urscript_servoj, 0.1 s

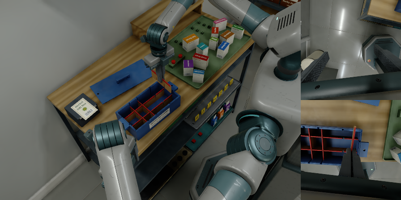R joints 105 24 -100 112 -79 82 110, 523 -56 162, -1 0 -100, -41 -91 1, 2. L joints 118 82 -90 126 -70 109 -127, 391 450 271, 0 0 -100, 9 -100 0, 128. Torso joints 650. Base. Camera 116 669 1087, 34 -51 -79, -88 -47 -8
servoj([1.8297, 0.4259, -1.7395, 1.9514, -1.3710, 1.4325, 1.9136]) # right
rq_move(251) # right
servoj([2.0603, 1.4264, -1.5776, 2.1984, -1.2236, 1.9096, -2.2249]) # left
rq_move(0) # left
set_torso([0.650])
set_base([0.000, 0.000, 0.0000])

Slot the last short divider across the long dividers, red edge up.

servoj([1.7983, 0.3524, -1.7362, 1.9254, -1.3982, 1.4137, 1.8853]) # right
rq_move(255) # right
servoj([2.0610, 1.4249, -1.5771, 2.1995, -1.2220, 1.9094, -2.2223]) # left
set_base([0.000, 0.000, 0.0006])
